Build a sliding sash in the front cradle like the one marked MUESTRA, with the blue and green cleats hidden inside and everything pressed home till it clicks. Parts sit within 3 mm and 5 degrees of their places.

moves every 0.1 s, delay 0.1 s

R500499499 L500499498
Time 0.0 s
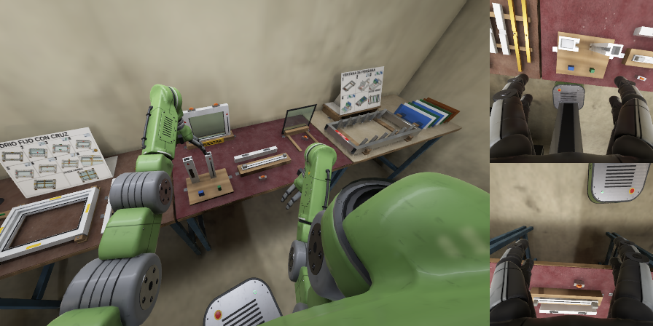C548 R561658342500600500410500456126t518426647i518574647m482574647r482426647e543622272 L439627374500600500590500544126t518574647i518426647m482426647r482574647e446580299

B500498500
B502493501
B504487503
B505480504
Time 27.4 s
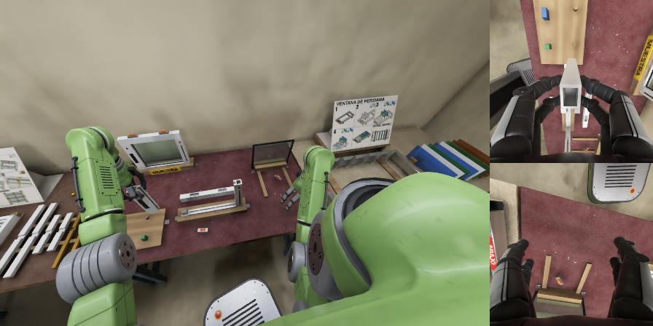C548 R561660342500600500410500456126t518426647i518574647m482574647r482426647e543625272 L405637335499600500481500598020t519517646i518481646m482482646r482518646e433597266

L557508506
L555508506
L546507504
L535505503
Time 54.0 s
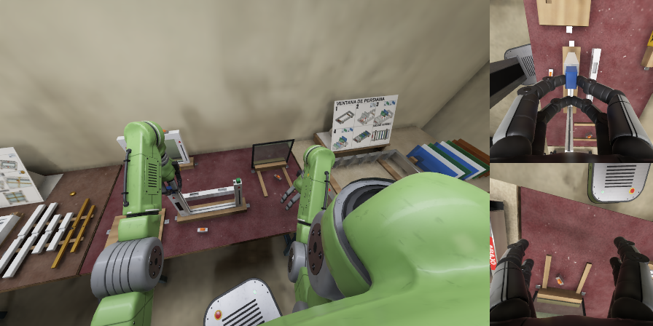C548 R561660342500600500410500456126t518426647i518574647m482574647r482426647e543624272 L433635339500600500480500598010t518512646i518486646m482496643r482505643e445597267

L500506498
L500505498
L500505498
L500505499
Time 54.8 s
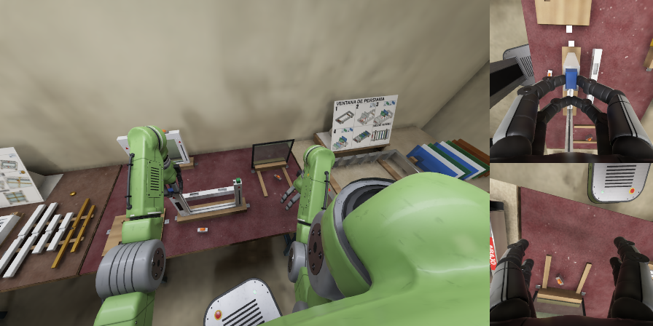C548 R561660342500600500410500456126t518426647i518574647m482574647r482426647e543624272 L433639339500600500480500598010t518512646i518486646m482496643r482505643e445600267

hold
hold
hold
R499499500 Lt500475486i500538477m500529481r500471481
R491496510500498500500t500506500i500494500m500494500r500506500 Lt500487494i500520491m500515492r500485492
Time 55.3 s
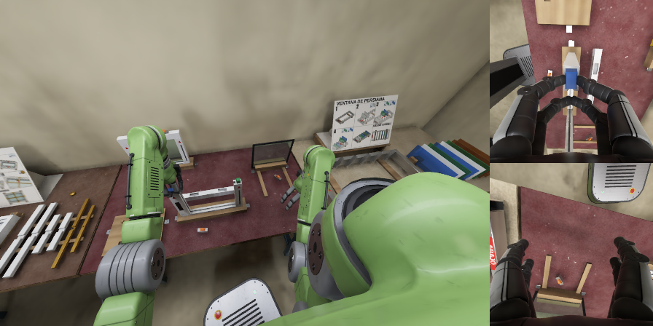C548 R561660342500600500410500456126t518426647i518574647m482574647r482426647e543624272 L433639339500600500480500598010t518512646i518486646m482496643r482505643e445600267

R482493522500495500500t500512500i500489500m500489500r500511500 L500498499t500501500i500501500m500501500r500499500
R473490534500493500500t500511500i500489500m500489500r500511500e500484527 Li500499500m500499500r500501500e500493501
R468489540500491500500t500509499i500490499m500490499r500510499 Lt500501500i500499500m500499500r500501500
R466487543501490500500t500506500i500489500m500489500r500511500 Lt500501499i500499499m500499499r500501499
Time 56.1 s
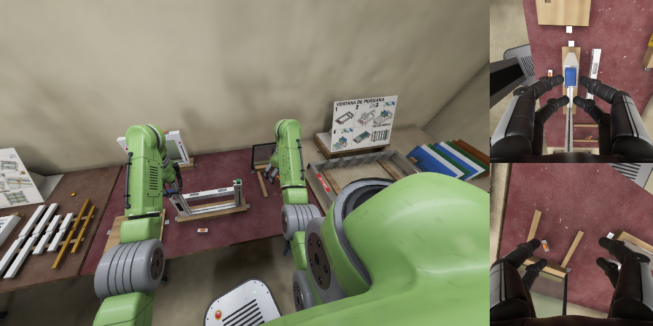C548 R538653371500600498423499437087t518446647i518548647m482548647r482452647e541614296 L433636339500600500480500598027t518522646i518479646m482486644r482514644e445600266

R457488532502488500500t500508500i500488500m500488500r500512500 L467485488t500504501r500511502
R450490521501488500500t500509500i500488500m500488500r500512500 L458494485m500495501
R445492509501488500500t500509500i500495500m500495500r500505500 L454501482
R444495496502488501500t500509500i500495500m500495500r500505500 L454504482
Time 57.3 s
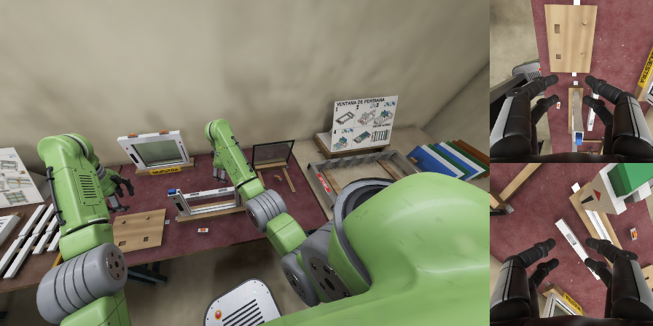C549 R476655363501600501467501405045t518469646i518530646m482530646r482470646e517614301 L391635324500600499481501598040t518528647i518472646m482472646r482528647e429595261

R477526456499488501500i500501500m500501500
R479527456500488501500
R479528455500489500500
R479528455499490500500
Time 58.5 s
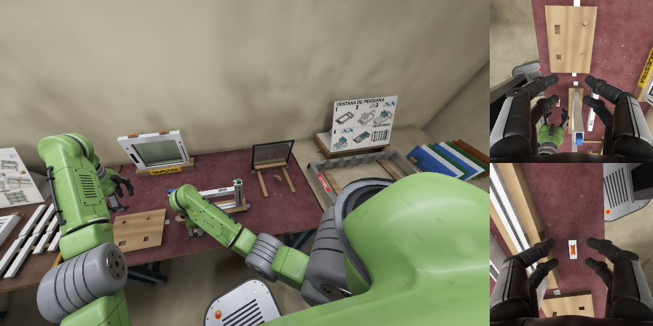C548 R453683319501600500503500400046t518469647i518531646m482531646r482470646e518632279 L391635324500600499481501598040t518528647i518472646m482472646r482528647e429595261

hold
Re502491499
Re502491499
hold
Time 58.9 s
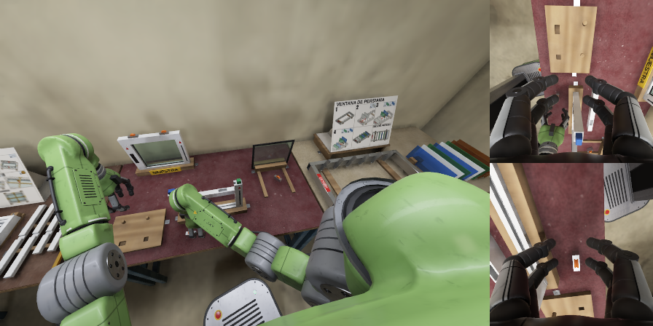C548 R453683319501600500504500400046t518469647i518531646m482531646r482470646e518630279 L391635324500600499481501598040t518528647i518472646m482472646r482528647e429595261

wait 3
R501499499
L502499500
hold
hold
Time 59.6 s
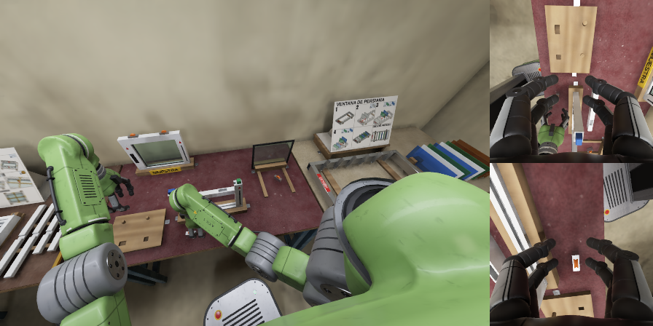C548 R453683319501600500504500400046t518469647i518531646m482531646r482470646e518630279 L391635324500600499481501598040t518528647i518472646m482472646r482528647e429595261

hold
R487498496500498501500 L492499492
R474498493500496501500 L481499485
R468498491500496500500 L471500478
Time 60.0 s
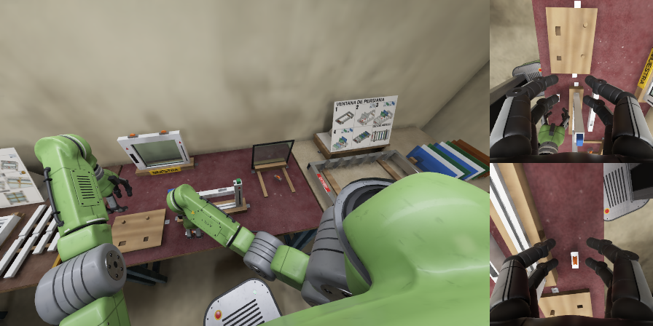C548 R449683318500600500505500400046t518469647i518531646m482531646r482470646e516630279 L388635322500600499481501598040t518528647i518472646m482471646r482528647e428595261

R471498492501496500500 L466500474501500500500
R483498495 L470500476
R495498497 L478499483
L490498491
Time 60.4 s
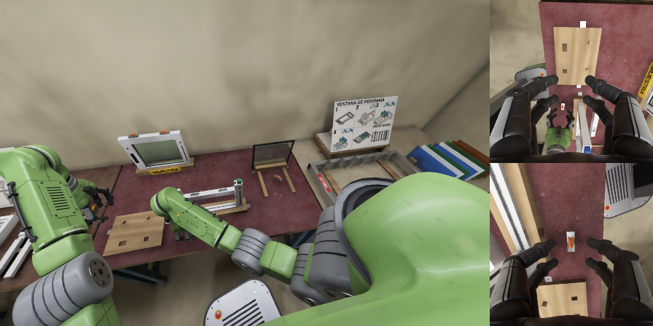C548 R440683316501600501510501400046t518469647i518531646m482531646r482470646e509628281 L376635313500600500481500598040t518528647i518472646m482471646r482528647e425595257

R503499500
hold
hold
hold
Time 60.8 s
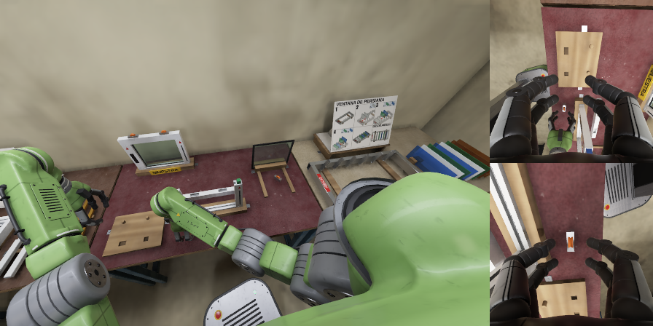C548 R440682315500600501510501400046t518469647i518531646m482531646r482470646e508628281 L374635312500600500481500598040t518528647i518472646m482471646r482528647e422594256

hold
R501508500t500503500i500497500m500497500r500503500
R501516500t500505500i500495500m500495500r500505500
R502521500t500505500
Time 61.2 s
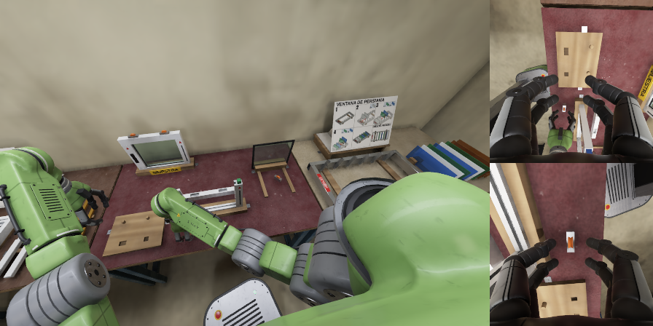C548 R440685316500600501510500400043t518471647i518530646m482530646r482471646e509628281 L374635312500600500481500598040t518528647i518472646m482471646r482528647e423594256

R502521500500500501500t500505500i500495500m500495500r500505500
R501519500t500505500i500495500m500495500r500505500
R501515500t500504499i500494499m500494499r500506499
R501509500t500512496i500482494m500482494r500518494
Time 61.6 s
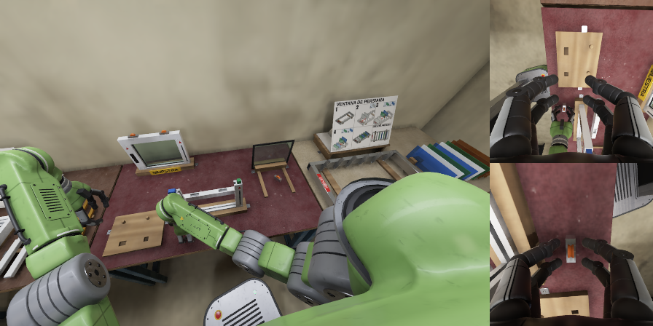C548 R439694316500600500510500400029t518478646i518522646m482522646r482478646e509631281 L374635312500600500481500598040t518528647i518472646m482471646r482528647e423594256

Rt500502499i500497499m500497499r500503499
Rt500497502i500504502m500504502r500495502
Ri500509503m500508503r500491503
Ri500505502r500495502
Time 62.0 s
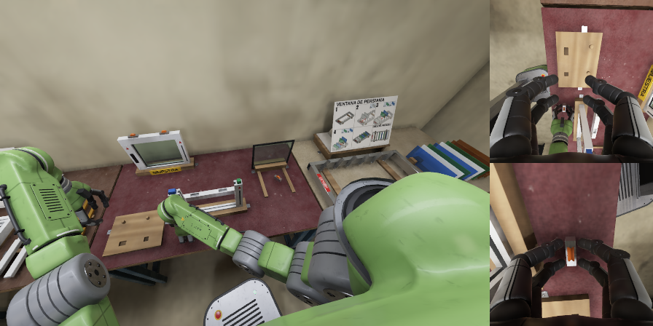C548 R440695316500600500510500400026t518479647i518520646m482521646r482479646e509632281 L374635312500600500481500598040t518528647i518472646m482471646r482528647e423594256

Rt500499500m500502500
Rt500506500i500494500m500494500r500506500
Ri500489500m500489500r500511500
Rt500506500i500494500m500493500r500506500
Rt500506500i500494500m500495500r500506500
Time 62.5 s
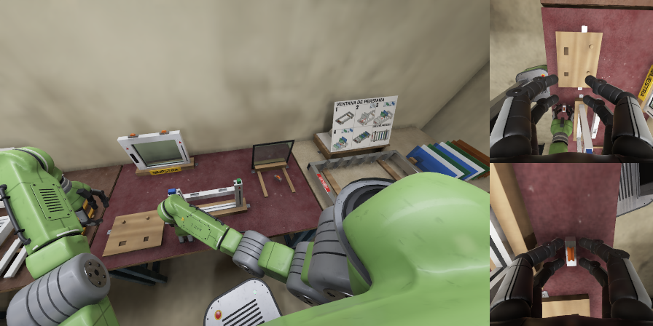C548 R440695316500600500510500400016t518483647i518515647m482516647r482484647e509632281 L374635312500600500481500598040t518528647i518472646m482471646r482528647e423594256

Rt500506498i500492497m500493497r500508497
Rt500514493i500479490m500479490r500522490
Rt500520489i500470483m500470483r500530483
R501499499t500518491i500473486m500474486r500526486
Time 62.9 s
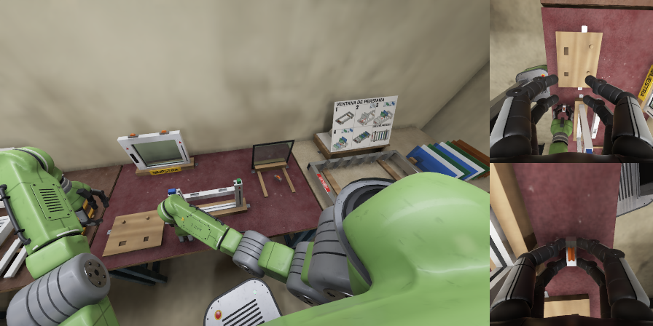C548 R440695316500600500510500400011t518486646i518513647m482514646r482487647e509632281 L374635312500600500481500598040t518528647i518472646m482471646r482528647e423594256

Rt500518491i500473485m500473485r500527485
Rt500519490i500471483m500471484r500529484
Rt500520490i500470483m500470484
R503492501t500520489m500470483r500530483
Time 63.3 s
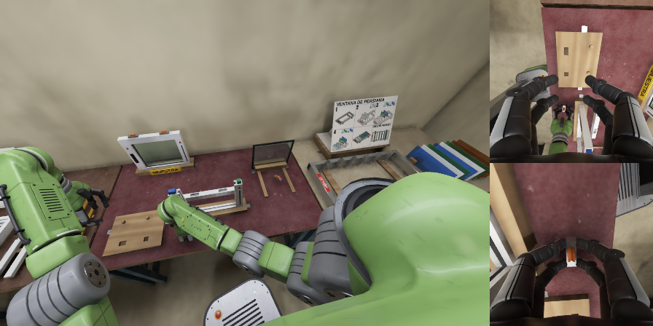C548 R440695316500600500510500400010t518487646i518513646m482513646r482487646e509632281 L374635312500600500481500598040t518528647i518472646m482471646r482528647e423594256

R505478502i500469482
R514470508500499500500
R528470518t500521489m500469482r500531482
R538474526499498500500t500522488i500467480m500467481r500533480
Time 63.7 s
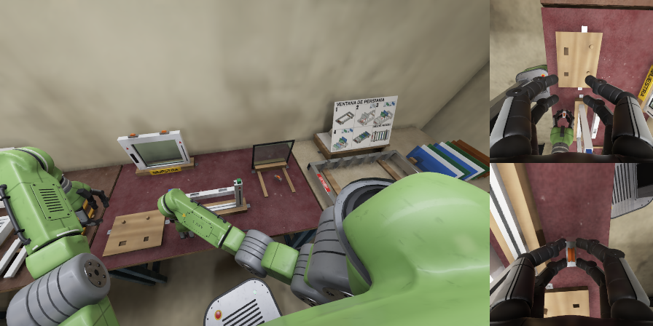C548 R445685320499600501511501401010t518487646i518513646m482513646r482487646e513630281 L374635312500600500481500598040t518528647i518472646m482471646r482528647e423594256

R542477530t500523488m500467480
R537482536500498499500
R527486544
R513491550500498499500
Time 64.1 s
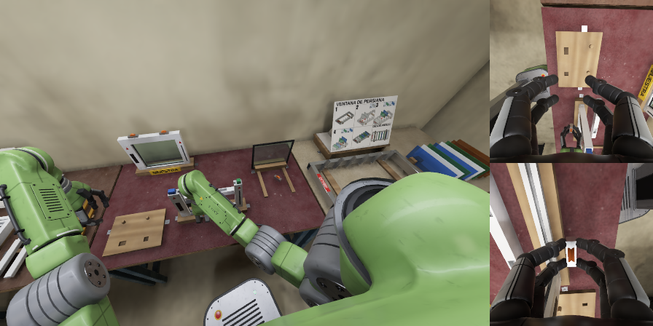C548 R458678332499600500513500401010t518487646i518513646m482513645r482487646e518628283 L374635312500600500481500598040t518528647i518472646m482471646r482528647e422594256

R499497553500498499500
R483502549501497499500
R470506541e468480536
R460509531501498501500e464476533
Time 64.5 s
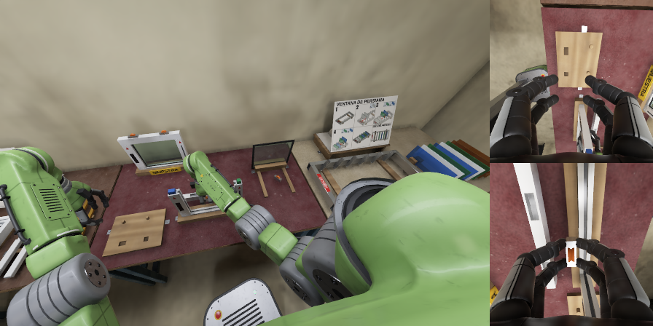C548 R454678355501600499517499401010t518487646i518513646m482513645r482487646e507620300 L374635312500600500481500598040t518528647i518472646m482471646r482528647e423594255

R453511522501498501500
R455510515
R462508511502499501500
R476506506
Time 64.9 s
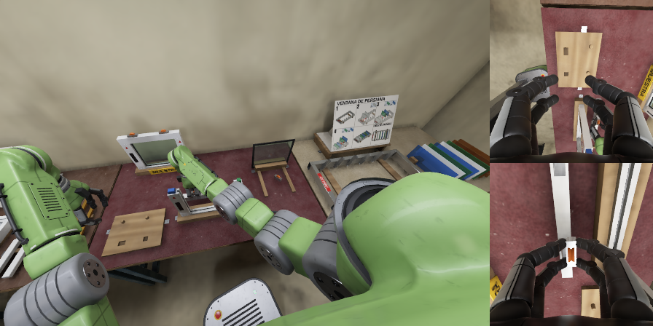C548 R437681362501600499518499402010t518487646i518513646m482513645r482487646e495610309 L374634312500600500481500598040t518528647i518472646m482471646r482528647e423593255

R489501502
R499500499501500502500
hold
hold
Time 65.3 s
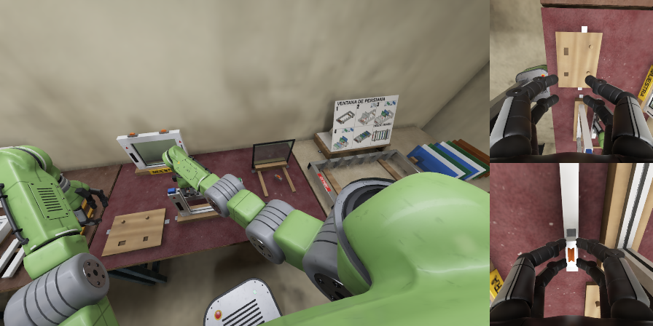C548 R433682364500600500519500402010t518487646i518513646m482513645r482487646e489605312 L374634312500600500481500598040t518528647i518472646m482471646r482528647e423593255

R501499499
hold
hold
hold
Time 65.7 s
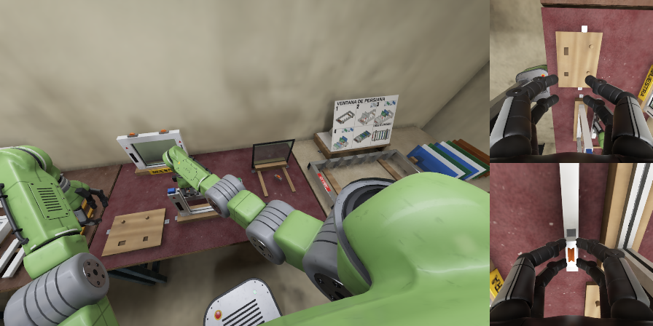C548 R433682364500600500519500402010t518487646i518513646m482513645r482487646e489605312 L374634312500600500481500598040t518528647i518472646m482471646r482528647e423593255

hold
hold
R503498498
R503498498
R503499498
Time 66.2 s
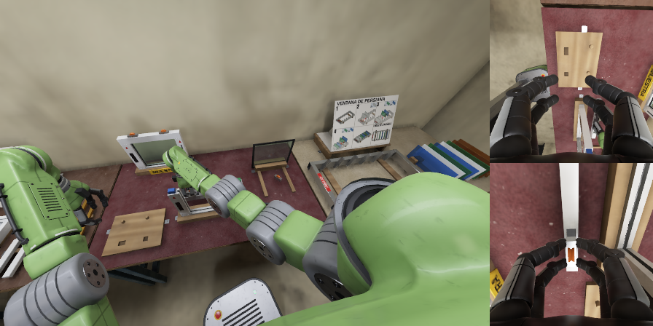C548 R433682363500600500519500402010t518487646i518513646m482513645r482487646e490606312 L374634312500600500481500598040t518528647i518472646m482471646r482528647e423593255

hold
hold
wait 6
R503500500
R505501501
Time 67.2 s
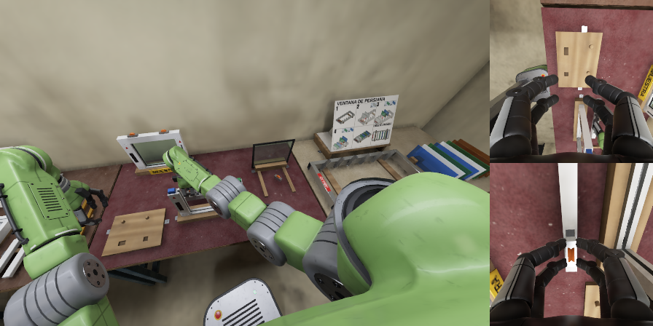C548 R433682363500600500519500402010t518487646i518513646m482513645r482487646e490606311 L374634312500600500481500598040t518528647i518472646m482471646r482528647e423593255

R507501501501500500500
R506501500
R504503500
R502504500
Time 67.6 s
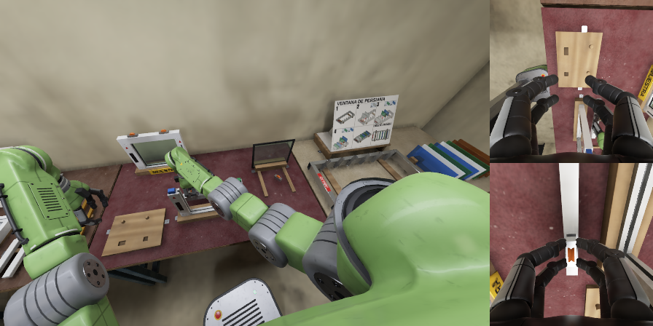C548 R435683364500600501519501402010t518487646i518513646m482513645r482487646e491608311 L374634312500600500481500598040t518528647i518472646m482471646r482528647e423593255

R502505499
R501504499
R502504499
R502505498
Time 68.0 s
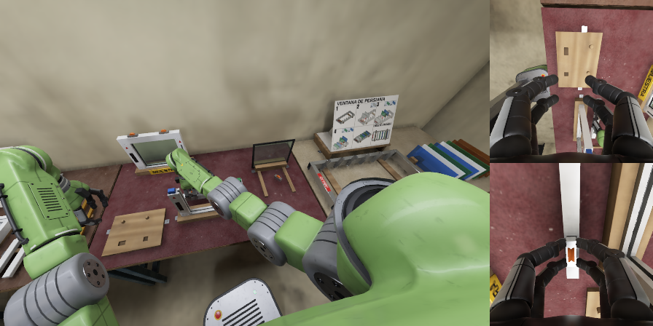C548 R435686364500600501519501402010t518487646i518513646m482513645r482487646e491608312 L374634312500600500481500598040t518528647i518472646m482471646r482528647e423593255

R502505498
R501503499
hold
hold
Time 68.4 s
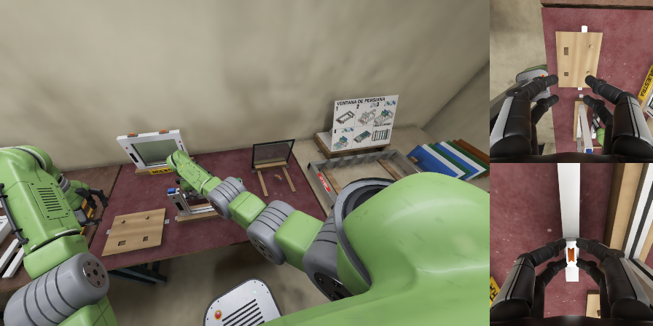C548 R434688364500600501519501402010t518487646i518513646m482513645r482487646e490608312 L374634312500600500481500598040t518528647i518472646m482471646r482528647e423593256

Rt500520490i500469482m500470483r500530483
Rt500510496i500485494m500485494r500515494
Rt500499500i500500501m500500501r500500501
R502499499i500501500m500501500r500499500
Rt500499500i500501500m500501500r500499500
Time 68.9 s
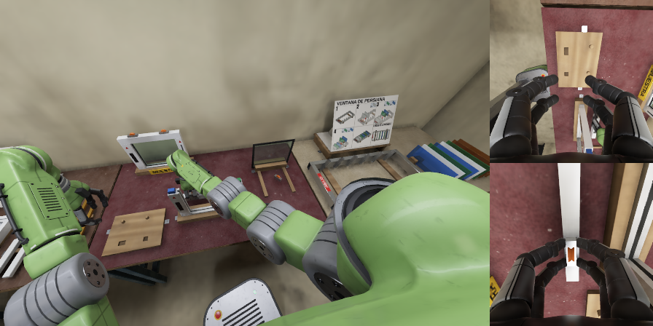C548 R434687364500600501519501402013t518485646i518514646m482514646r482486647e490608312 L374634312500600500481500598040t518528647i518472646m482471646r482528647e423593256

Rt500499499i500502499m500502499r500499499
Rt500497499i500504499m500504499r500497499
Rt500490500i500511500m500510500r500490499
Rt500492501i500510501r500491500
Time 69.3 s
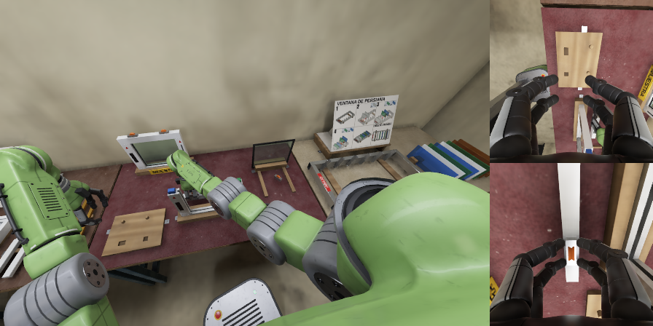C548 R435688364500600501519501402022t518480645i518519645m482519645r482481646e490608312 L374634312500600500481500598040t518528647i518472646m482471646r482528647e423593255

Ri500506501m500506501
hold
hold
hold
R503494499
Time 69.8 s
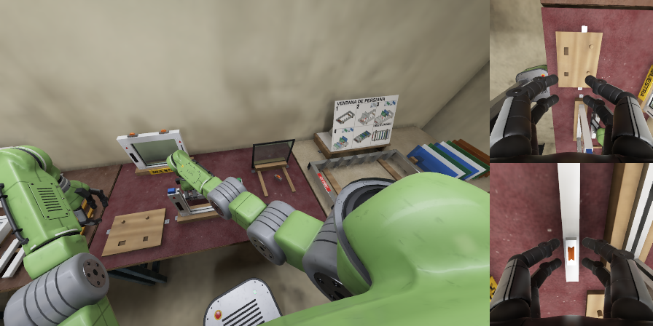C548 R435688364500600501519501402033t518476646i518525646m482525646r482475646e490608312 L374634312500600500481500598040t518528647i518472646m482471646r482528647e423593255

R504488499499500500500
R508485499
R511485500
R512488501
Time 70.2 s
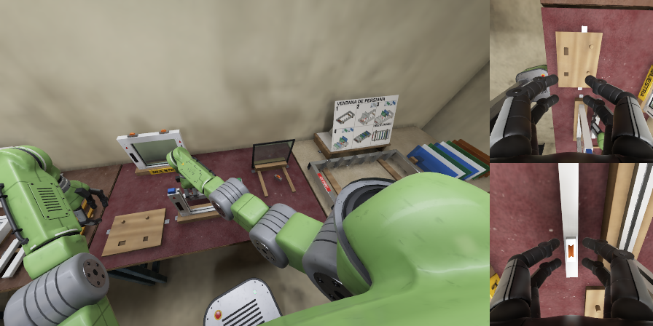C548 R437682364500600500519500402033t518476646i518525646m482525646r482475646e493609311 L374634312500600500481500598040t518528647i518472646m482471646r482528647e423593255

R510492501
R507496500
hold
R502499499
